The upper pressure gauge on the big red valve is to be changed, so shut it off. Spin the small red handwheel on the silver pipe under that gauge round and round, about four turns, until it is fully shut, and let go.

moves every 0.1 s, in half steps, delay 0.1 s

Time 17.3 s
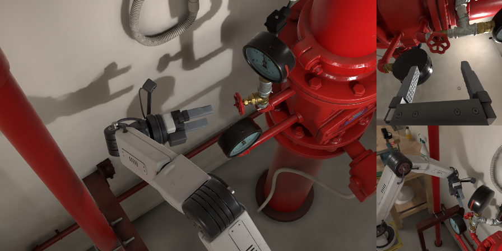C566 R503807391595506530505400504068

R501510510479498481500
hold
hold
R504500500
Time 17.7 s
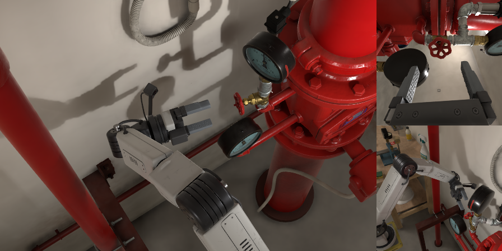C566 R503809392595500530496401514068

R526498508500500500500
R549496515
R559498518498502500500
R557498518
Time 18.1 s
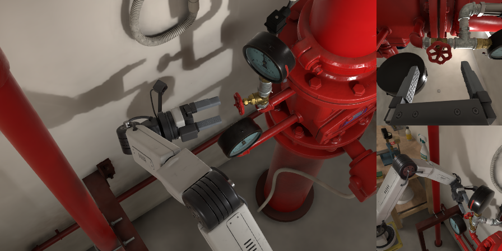C566 R512808395596500530496401514068

R547498515498500500500
R535500512498500500493
R524500507
R516500505
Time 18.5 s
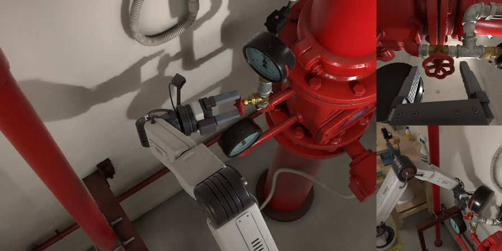C566 R520808398596501529496401515061

R508500502
hold
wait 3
R500500500502500500483
R500500500510500503500
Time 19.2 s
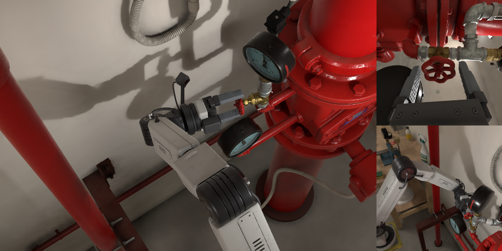C566 R521808398596500529496401515057

R500500500539500510500
R500498500573500521500
R500498500589500526500
R500498500592500528500
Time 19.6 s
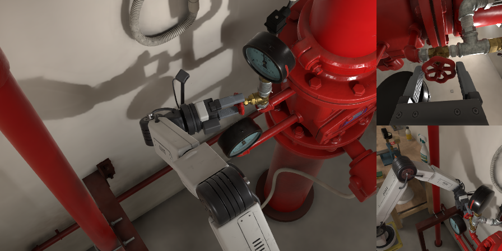C566 R521808398596500529507402479053

R500498500594500528500
R500498500594500528500
R500500500592500528500
R500500500592500528500
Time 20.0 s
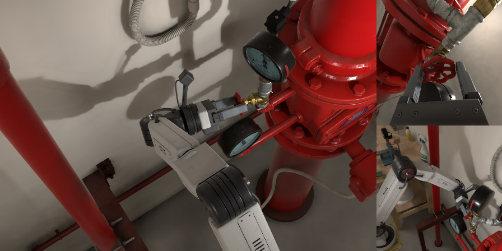C566 R521808398596500530525447419053

R500500500592500528500
R500500500592500528500
R500500500592500530500
R500500500573500523500
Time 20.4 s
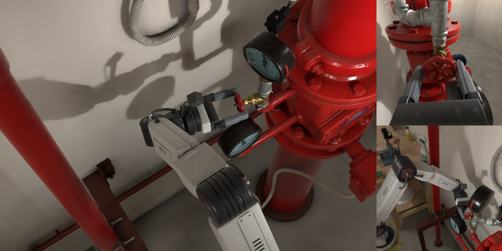C566 R521808398596500530529506405053

R500500500539500512500
R500500500512500505510
R500500500502500500508
R500500500478500493500
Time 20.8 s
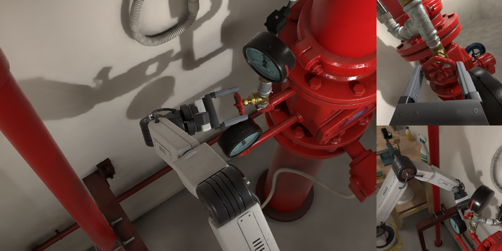C566 R521808398596500530528532410061

R500500500441500482500
R500500500415500475500
R500500500408500472500
R500500500408500472500
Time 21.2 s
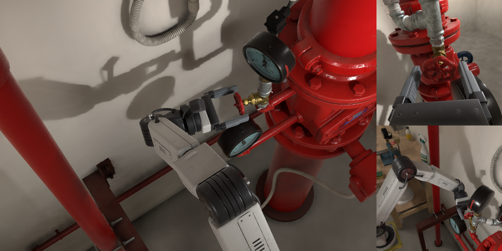C566 R521808398596500530529486405061

R500500500408500472500
R500500500408500472500
R500500500408500472500
R500500500408500472500
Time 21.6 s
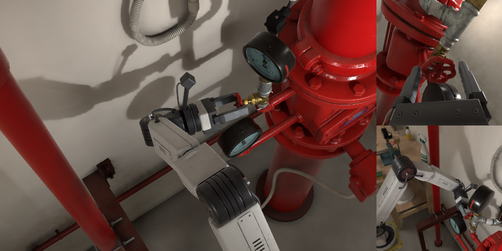C566 R521808398596500529520425437061

R500500500406500472500
R500500500406500470500
R500500500427500477500
R500500500463500488500
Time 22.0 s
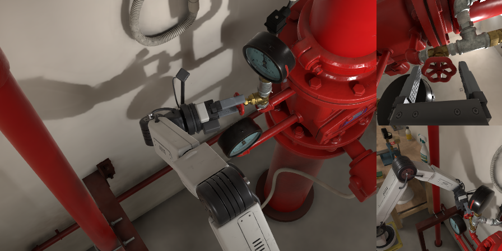C566 R521808398596500529500400498061

R500500500488500497483
R500500500500500500500
R500498500524500507500
R500498500559500518500
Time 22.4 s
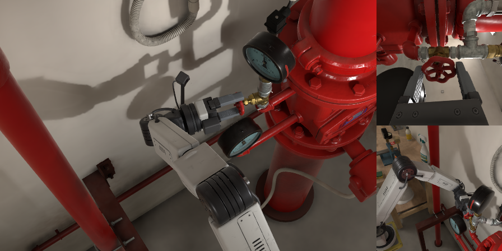C566 R521808398596500529498400506052

R500498500585500525500
R500498500592500528500
R500498500594500528500
R500498500594500528500
